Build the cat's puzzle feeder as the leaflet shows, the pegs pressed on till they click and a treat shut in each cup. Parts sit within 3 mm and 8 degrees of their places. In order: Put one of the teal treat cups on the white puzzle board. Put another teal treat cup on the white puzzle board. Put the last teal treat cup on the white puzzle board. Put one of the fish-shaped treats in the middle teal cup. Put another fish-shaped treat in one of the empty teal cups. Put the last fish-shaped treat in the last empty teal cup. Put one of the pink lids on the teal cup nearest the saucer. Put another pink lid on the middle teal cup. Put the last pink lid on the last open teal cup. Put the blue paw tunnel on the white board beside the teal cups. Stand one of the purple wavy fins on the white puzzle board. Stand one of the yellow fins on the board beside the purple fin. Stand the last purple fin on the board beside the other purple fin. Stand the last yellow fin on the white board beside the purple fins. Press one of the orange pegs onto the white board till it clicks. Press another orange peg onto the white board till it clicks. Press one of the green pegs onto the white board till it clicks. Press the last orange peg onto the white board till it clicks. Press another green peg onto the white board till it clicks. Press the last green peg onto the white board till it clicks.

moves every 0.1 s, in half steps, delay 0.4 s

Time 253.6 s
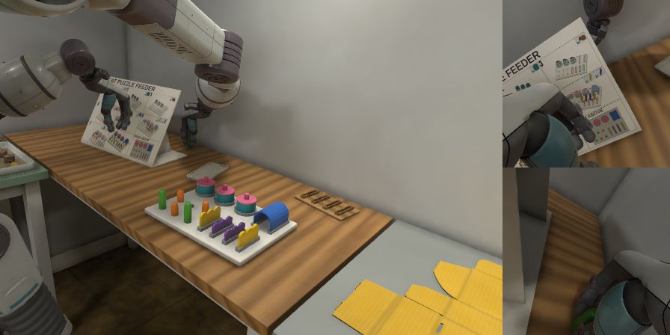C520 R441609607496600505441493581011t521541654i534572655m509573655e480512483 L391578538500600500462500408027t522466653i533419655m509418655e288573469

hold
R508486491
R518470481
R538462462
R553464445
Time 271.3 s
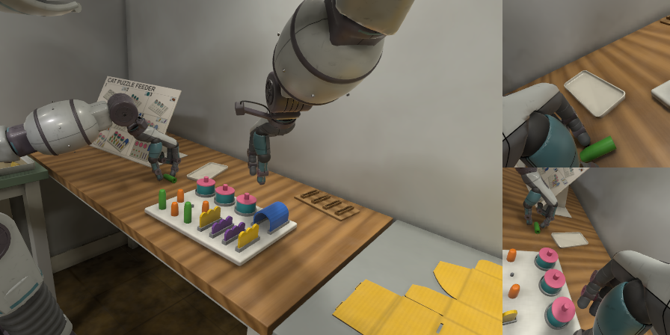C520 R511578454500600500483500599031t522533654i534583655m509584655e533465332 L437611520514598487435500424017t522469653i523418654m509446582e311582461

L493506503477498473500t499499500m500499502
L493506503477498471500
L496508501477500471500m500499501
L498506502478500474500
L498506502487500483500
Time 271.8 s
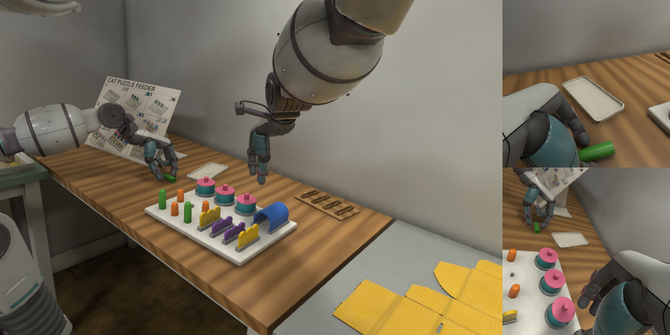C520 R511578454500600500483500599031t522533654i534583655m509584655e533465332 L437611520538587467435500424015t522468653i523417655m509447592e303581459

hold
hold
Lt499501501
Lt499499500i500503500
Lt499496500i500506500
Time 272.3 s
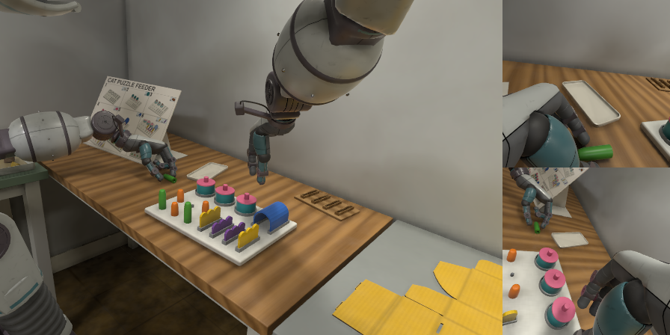C520 R511578454500600500483500599031t522533654i534583655m509584655e533465332 L437612520554571454435500424015t522467653i523417655m509445593e298580458

Lt499495500i501506500
Lt499495500i501506500
Lt499495500i501506500
Lt499495500i501506500
Lt499495500i501506500
Lt499496499i500503499
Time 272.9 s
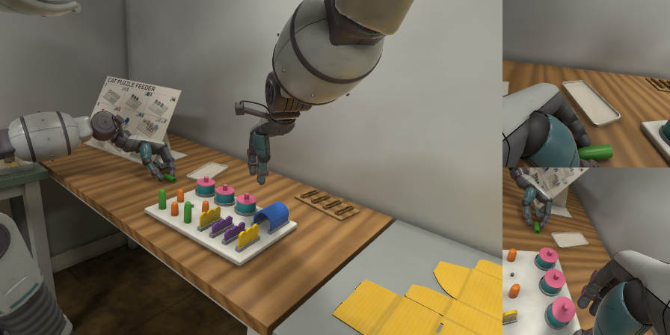C520 R511578454500600500483500599031t522533654i534583655m509584655e533465332 L437612520554571454435500424010t523464654i523422655m509445593e298580458

Lt499492497i501507497m500500497
Lt500488496i502511496m500501496
Lt500488496i502512496
Lt500487496m500500496
Lt499490497i501510497m500500496
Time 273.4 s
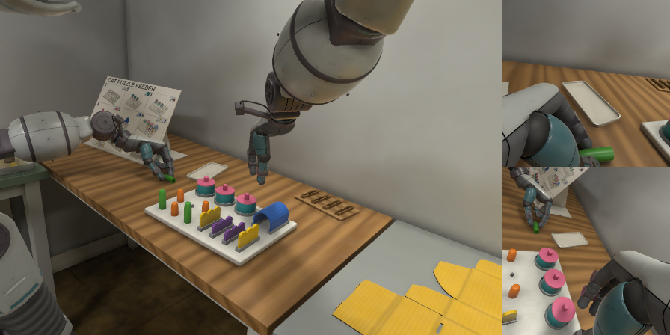C520 R511578454500600500483500599031t522533654i534583655m509584655e533465332 L437612520554571454435500424005t523461654i524427656m509445593e298580458

Lt499494498i501507498m500500496
Lt499495499i501506499m500500496
L500498500t499493499i501508498m500500496
L500480500t500494499i501507498
L500462500502500502500i500506498m500499497
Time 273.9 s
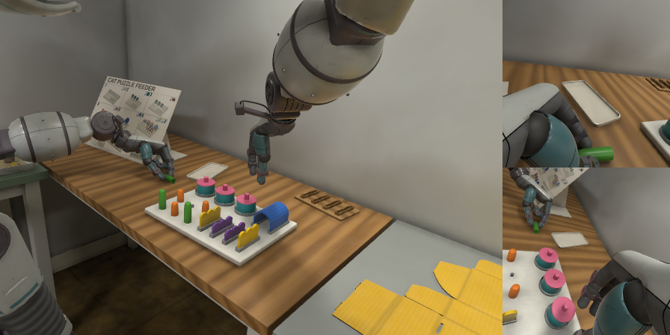C520 R511578454500600500483500599031t522533654i534583655m509584655e533465332 L437612520554571454435500424003t523460653i524427655m509446586e298580458

L502460498508500510500m500499499
L505470497513500517500t501493498i501506498
L505480495520500522500t501492498i501507498
L505486497523500527500t501491497i501509497m500500499
L505490495525500529500t501490497i501510497m500500498
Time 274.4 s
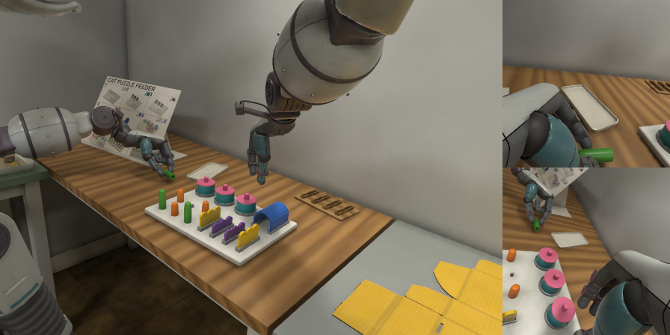C520 R511578454500600500483500599031t522533654i534583655m509584655e533465332 L437607520553572455435500424004t522461654i524427655m509445581e298580459

L505492497525502529500t502489497i502511496
L505494495525502529500t502488497i502512496
L507492495527500529500m500499499
L507494493527500529500
L507494495525502527500
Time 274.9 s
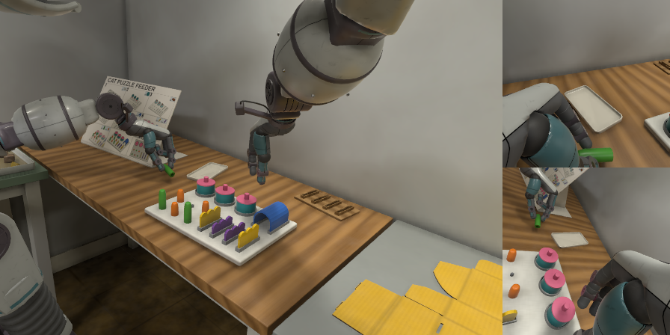C520 R511578454500600500483500599031t522533654i534583655m509584655e533465332 L437603519535589472435501424004t522460653i524427655m509445580e302580462

L507496495525502529500
L507496493525500529500
L507494493525500529500
L505496493525500529500
L507496493527502529500
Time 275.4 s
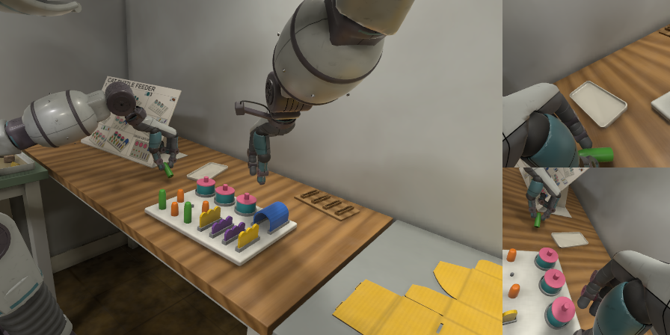C520 R511578454500600500483500599031t522533654i534583655m509584655e533465332 L437602519510599494434502424004t522460653i524427655m509444579e309580465

L507500493527502529500
L507500495527500527500
L507500493525500527500
L507500493525500529500
L509500494525500529500
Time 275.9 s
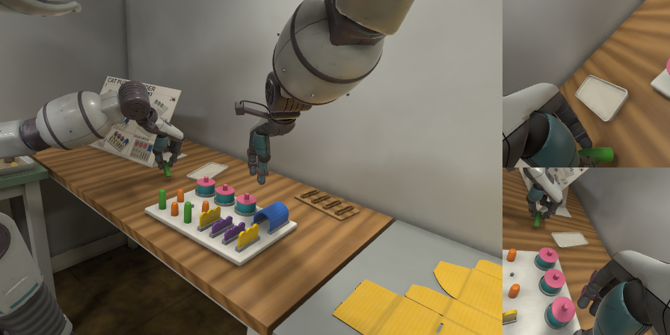C520 R511578454500600500483500599031t522533654i534583655m509584655e533465332 L438601519484597519434503425004t522460653i524427655m509444579e319580469

L508504491525502527500e535492519
L507506493525502527500
L507512495521500520500
L507516497512500512500
L501514496505500507500t502490497i502510497
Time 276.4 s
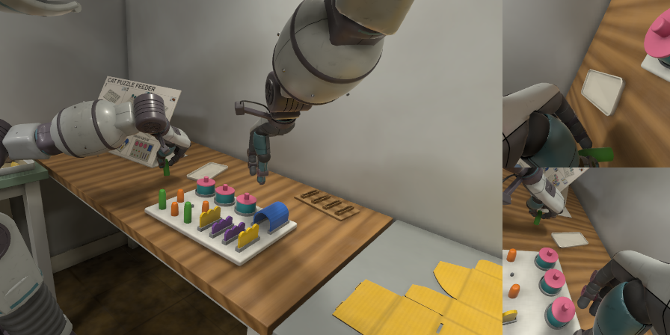C520 R511578454500600500483500599031t522533654i534583655m509584655e533465332 L439600518461583540433504426004t522460653i524427655m509444579e329579472

Lt502493498i501506498
L500500500t501495499i500505499m500501501
Lm500501502
hold
L500504500i501506498m500500502
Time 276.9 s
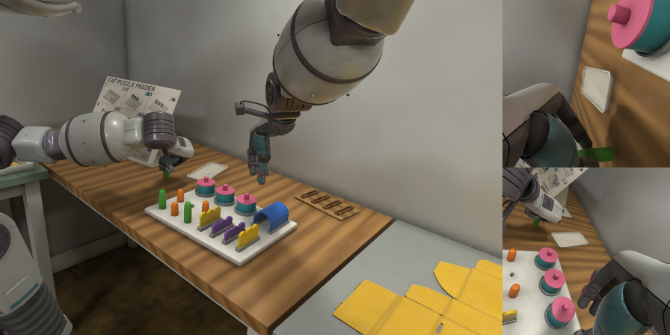C520 R511578454500600500483500599031t522533654i534583655m509584655e533465332 L440603517451571551432505427004t523460653i524427655m509444579e335578474

L500510500498500498500
L500512500
L498512500498500498500
L500512500
L500512502
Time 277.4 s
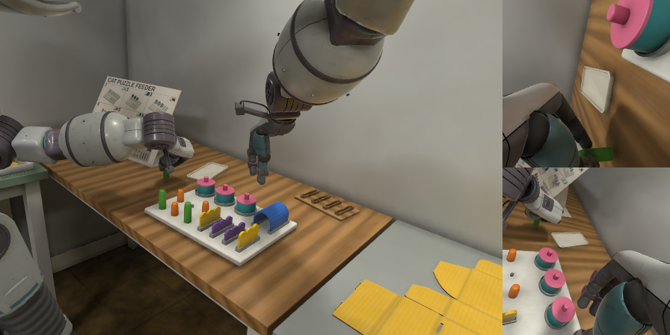C520 R511578454500600500483500599031t522533654i534583655m509584655e533465332 L440603518451571551432505427004t523461653i524427655m509445581e335578474

L500498500t502493498i501507498
Lm500500499
L500498502
hold
hold
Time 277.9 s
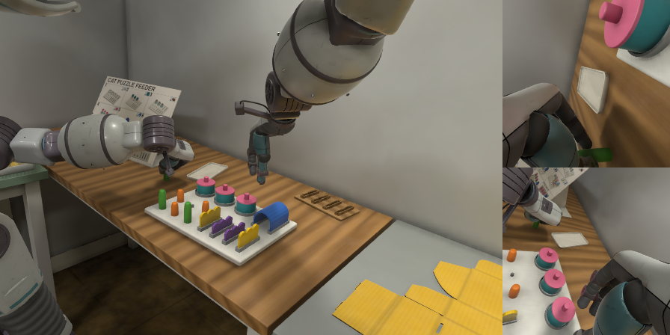C520 R511578453500600500483500599031t522533654i534583655m509584655e533465332 L440606517452572550432505427004t521461653i524427655m509445581e334579473

hold
Lt500496499i500504499
L502502502t500499500i500501500
Lt500501500i500499500
hold
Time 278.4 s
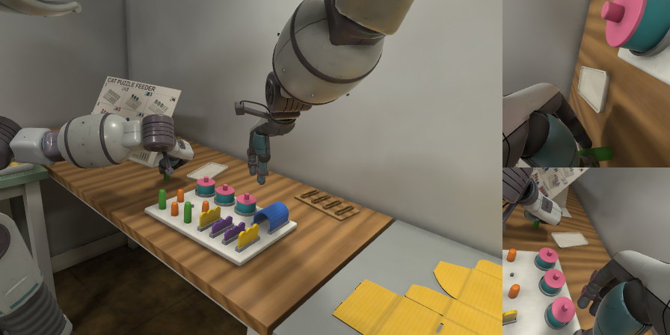C520 R511578454500600500483500599031t522533654i534583655m509584655e533465332 L440605518452572550432505427004t523460653i524427655m509445580e334579473

Lt500501500i500499500
Lt501501500i500499500
Lt500505500i499496500
L500498498t500508500i499491500m500502504
L503486494t499507500i499490500m500502505
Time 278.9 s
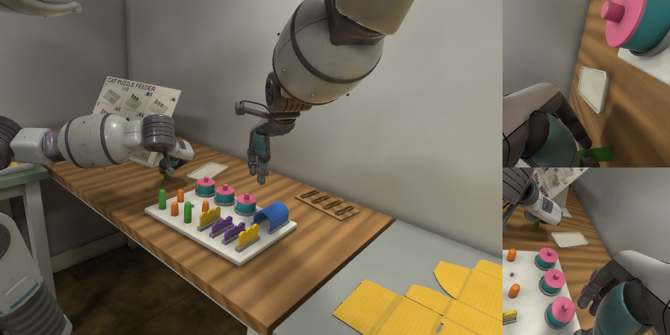C520 R511578454500600500483500599031t522533654i534583655m509584655e533465332 L440605518452572550432505427006t523462653i524425655m509445580e334579473

R498500502 L508472489t499504500m500503506
R483504515 L515456485t499501500m500499508
R466508532500502500500 L518444481
R446512549502504500500 L517442483e533494508
R432514561 L512446488m499499502e528492511
